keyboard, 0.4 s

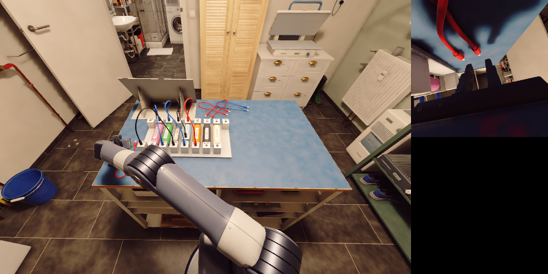R -428 644 555, -12 64 76, -99 0 -16, 25. Base. Camera 691, 0 74 68, 100 0 0

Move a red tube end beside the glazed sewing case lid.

> a2 f21 s2 k4 q1 l1
